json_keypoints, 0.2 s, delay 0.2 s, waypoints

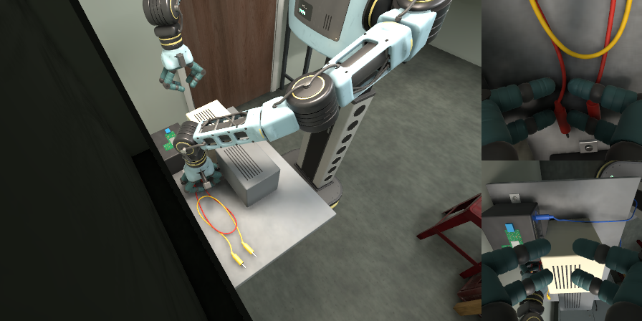R 495 -108 194, -1 14 -99, -100 -5 0, 19, tips 19 -17 109, 19 18 109, -19 17 109, -19 -17 109. L 567 116 -8, 1 4 -100, 100 -6 1, 11, tips 19 13 109, 19 -14 109, -19 -14 108, -19 13 108. Base. Camera 627 531 662, -25 -54 -81, -88 48 -4
{"right": {"points": [496.3, -124.2, 313.1, 514.5, -106.6, 194.2, 475.7, -108.5, 194.4], "thumb": [18.6, -17.4, 109.2], "index": [18.6, 17.6, 109.1], "middle": [-18.6, 17.4, 108.9], "ring": [-18.6, -17.0, 109.1]}, "left": {"points": [566.0, 111.2, 112.3, 582.3, 115.4, -7.5, 551.8, 117.3, -7.7], "thumb": [18.6, 13.0, 109.1], "index": [18.6, -13.7, 109.3], "middle": [-18.6, -13.7, 107.9], "ring": [-18.6, 12.7, 107.5]}, "base": [0.0, 0.0, 0.000]}

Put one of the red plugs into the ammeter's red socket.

{"right": {"points": [497.6, -123.5, 312.4, 516.2, -105.8, 193.5, 476.3, -107.7, 193.7], "thumb": [18.6, -17.7, 109.4], "index": [18.6, 19.0, 109.4], "middle": [-18.6, 17.7, 109.0], "ring": [-18.6, -17.2, 109.3]}, "left": {"points": [567.4, 110.9, 108.3, 577.4, 116.7, -11.6, 557.4, 118.0, -11.5], "thumb": [18.6, 5.3, 109.2], "index": [18.6, -6.2, 109.3], "middle": [-18.6, -14.7, 108.9], "ring": [-18.6, 14.4, 108.8]}, "base": [-0.1, 0.1, 0.000]}
